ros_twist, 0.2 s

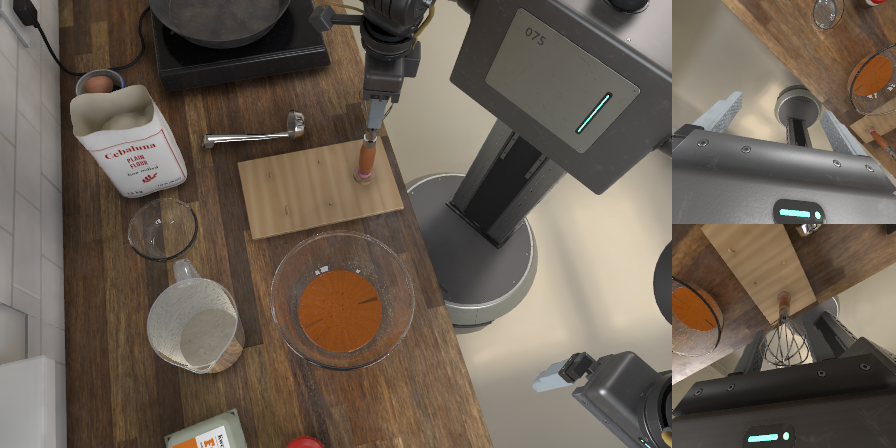R 390 -154 221, 0 0 -100, -75 -66 0, 52. L 558 298 292, 0 0 -100, 0 -100 0, 110. Base. Camera 765 116 800, -31 -27 -91, -72 70 4

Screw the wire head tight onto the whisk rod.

right_twist: {linear: {x: 0.001, y: 0.001, z: -0.002}, angular: {x: 0.00, y: 0.01, z: -2.05}}
right_gripper: {position: 0.042}
left_twist: {linear: {x: 0.000, y: 0.000, z: 0.000}, angular: {x: 0.00, y: 0.00, z: 0.00}}
left_gripper: {position: 0.110}
cmd_vel: {linear: {x: 0.000, y: 0.000}, angular: {z: 0.00}}
